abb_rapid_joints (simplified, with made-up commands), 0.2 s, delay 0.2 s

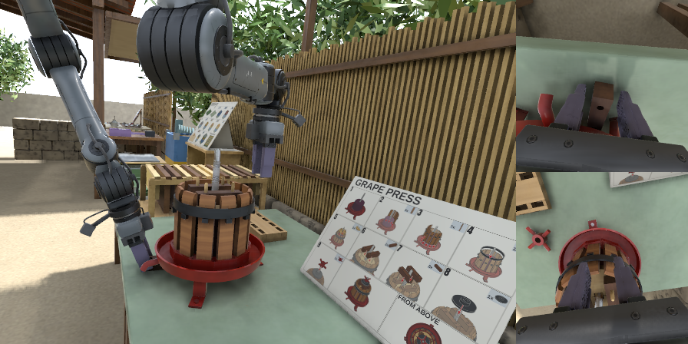R joints -14 2 -4 110 5 -96 -140, 348 -232 270, 0 0 -100, -65 -76 0, 34. L joints 30 10 -123 63 0 -34 77, 214 5 24, 23 -26 -94, 74 67 0, 46. Torso joints 704. Base. Camera -334 -479 396, 92 35 -18, 37 -93 9
T_ROB_R: MoveAbsJ [-14.3,1.6,-4.2,110.5,5.0,-96.1,-139.8], v10, fine, tool0;
T_ROB_R: g_MoveTo 34.3;
T_ROB_L: MoveAbsJ [29.8,10.2,-122.6,63.2,0.0,-33.6,77.0], v10, fine, tool0;
T_ROB_L: g_MoveTo 45.8;
Set_torso [704.5];
Set_base [0.0,0.0,0.0];

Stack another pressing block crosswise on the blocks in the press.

T_ROB_R: g_MoveTo 46.3;
T_ROB_L: g_MoveTo 13.8;
